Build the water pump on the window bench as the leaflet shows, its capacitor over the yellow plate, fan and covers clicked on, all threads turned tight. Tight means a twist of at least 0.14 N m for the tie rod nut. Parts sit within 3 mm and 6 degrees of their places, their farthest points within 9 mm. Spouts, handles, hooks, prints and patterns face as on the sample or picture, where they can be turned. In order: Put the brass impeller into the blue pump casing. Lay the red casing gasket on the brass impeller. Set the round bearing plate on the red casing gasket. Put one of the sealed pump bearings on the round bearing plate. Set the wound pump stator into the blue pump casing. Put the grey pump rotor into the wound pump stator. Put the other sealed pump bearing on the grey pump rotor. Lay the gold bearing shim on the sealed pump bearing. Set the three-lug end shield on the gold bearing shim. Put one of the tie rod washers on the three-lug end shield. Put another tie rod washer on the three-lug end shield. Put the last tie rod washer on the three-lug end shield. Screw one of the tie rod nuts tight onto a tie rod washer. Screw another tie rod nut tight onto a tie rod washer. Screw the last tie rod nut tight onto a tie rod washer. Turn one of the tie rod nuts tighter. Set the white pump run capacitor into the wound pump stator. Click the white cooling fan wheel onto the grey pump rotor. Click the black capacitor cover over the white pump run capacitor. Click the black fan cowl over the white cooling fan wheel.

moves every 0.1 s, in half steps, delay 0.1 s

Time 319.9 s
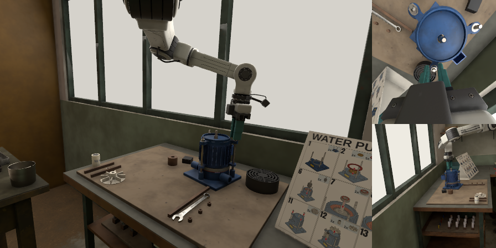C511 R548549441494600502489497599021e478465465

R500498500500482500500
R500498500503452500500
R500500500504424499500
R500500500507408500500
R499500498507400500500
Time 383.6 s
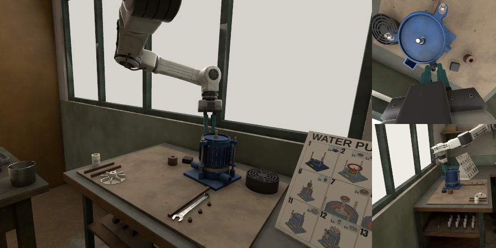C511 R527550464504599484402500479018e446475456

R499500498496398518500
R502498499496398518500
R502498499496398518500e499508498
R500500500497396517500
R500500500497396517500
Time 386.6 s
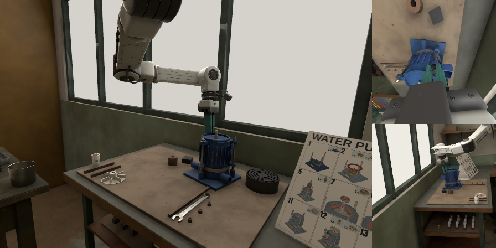C511 R527550464504599483553512584012e445487451

R500500500502532496500
R500500500503562490500
R500500500502584486500e502482509
R500500500503596483500
R500500500504602482500
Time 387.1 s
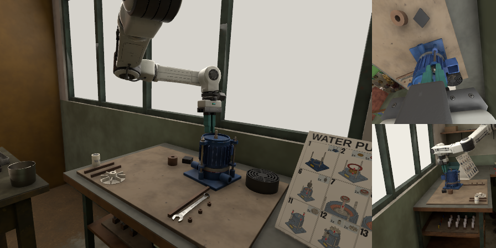C511 R527550463504598483591504541012e445484453

R500500500504604482500e500482507
R500498500504604482500
R500498500506602481500
R500498500505602479500e497488502
R500498500503604480500
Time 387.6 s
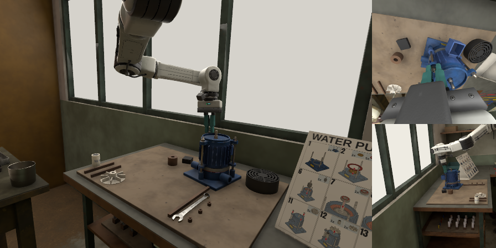C511 R527550464503599484586489449012e445480455

R500498500503604480500
R500500500506604481500e500490503
R500500500503602480500
R500500500501602482500e500490503
R500500500503604483500
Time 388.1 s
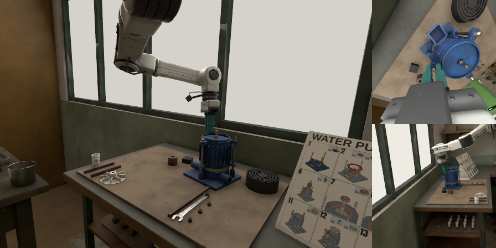C511 R527550464503599484506483402012e446478456

R500500500504604482500
R500500500503602480500e500490503
R500500500503602480500
R500500500504604482500
R500500500505604484500e502492503
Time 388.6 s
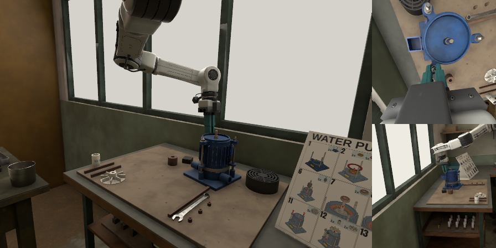C511 R527550464504599483421493440012e445476456

R500500500505602484500
R500500500504602482500
R500500500504604482500e498494501
R500498500504604482500
R500498500503602480500e498490501
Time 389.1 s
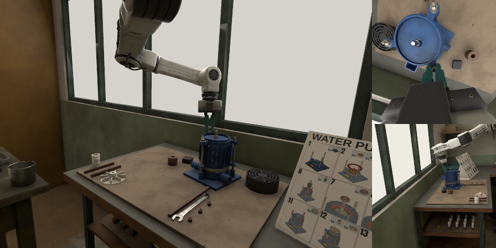C511 R527550464502599484405507530012e447473457

R500498500503600480500
R500498500503592480500
R500500500504580485500
R500500500501548492500
hold
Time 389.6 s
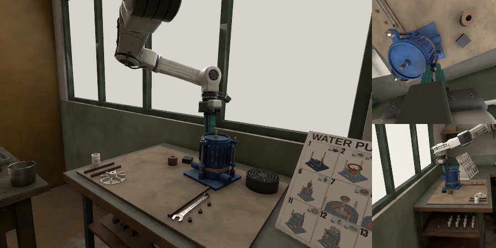C511 R527550464503599484452515586012e447472457

hold
hold
R500500500499500498510
R500500500499500498507
hold
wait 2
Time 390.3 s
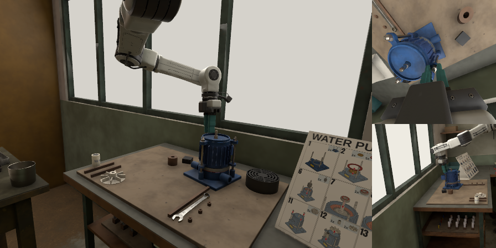C511 R527550464503599484452516587021e446473457

R502498496
R500498497498482501500e498494501
R500498497498452507500
R500498500497424512500
R500498500496404515500
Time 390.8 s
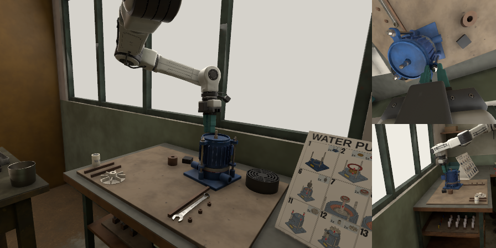C511 R527550463504599483433515573019e446473457

R500500500496396518500e500502500
R500498500496396518500
R500498500496394518500
R500498500496394518500e502504499
R500500500496394518500
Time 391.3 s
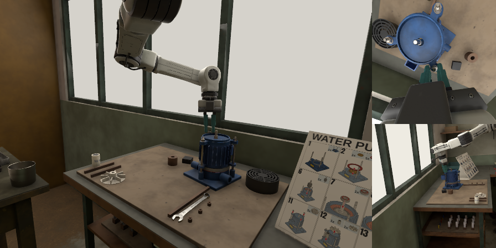C511 R527550464504599483401502486019e446474457

R500500500496394518500
R499500498496394518500e499506498
R502498499496394518500
R502498499496394518500
R500500500496394518500e500508497
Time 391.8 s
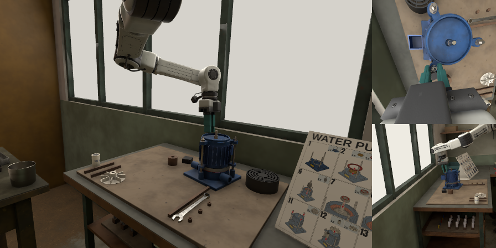C511 R527550464504599484458487410019e445476456

R500500500496394518500
R500500500496394518500
R499500498496394518500e500510497
R500500500496396518500
R500500500496396518500
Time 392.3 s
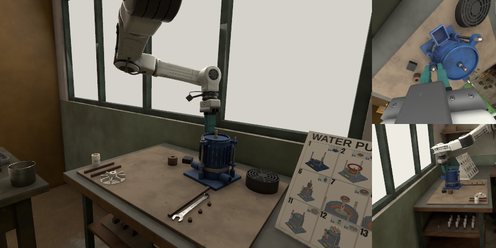C511 R527550463504599484553484417019e445479455

R500500500496394518500e498508497
R499500498496400515500
R500500500496410515500
R500502500498434511500
R500500500499470506500
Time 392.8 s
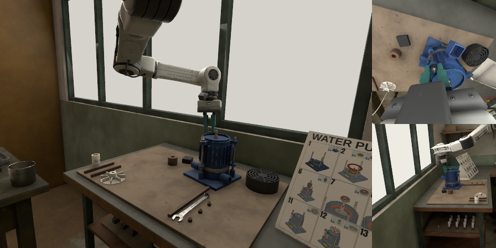C511 R527550464504599483599495490019e445482454

hold
hold
R500500500500500500500
hold
R500500500500500500481
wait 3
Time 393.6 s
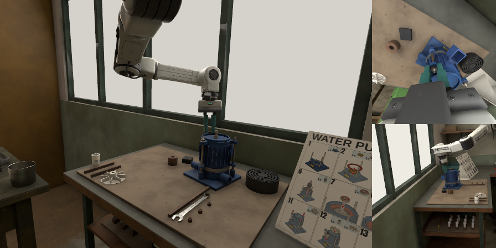C511 R527550464504599483600496498019e445482454

hold
hold
hold
hold
R502498499500518497500
R502498499503550490500e501488504
